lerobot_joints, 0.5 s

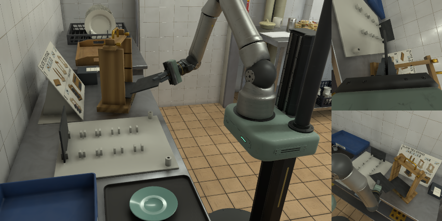R joints 77 38 8 127 84 72 -59, 381 -293 164, 91 34 -24, 30 -15 94, 6. Torso joints 584. Base. Camera 671 949 650, -24 -86 -45, -97 25 2
{"j1.pos": 76.8, "j2.pos": 37.6, "j3.pos": 8.3, "j4.pos": 126.9, "j5.pos": 83.8, "j6.pos": 72.2, "j7.pos": -58.7, "grip.pos": 5, "t1.pos": 583.9, "forward.pos": 0.0, "left.pos": 0.0, "turn_left.pos": 0.0}

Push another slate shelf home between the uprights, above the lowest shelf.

{"j1.pos": 83.2, "j2.pos": 52.1, "j3.pos": 9.1, "j4.pos": 109.2, "j5.pos": 80.6, "j6.pos": 84.5, "j7.pos": -68.7, "grip.pos": 0, "t1.pos": 583.9, "forward.pos": -0.2, "left.pos": 0.0, "turn_left.pos": 0.0}
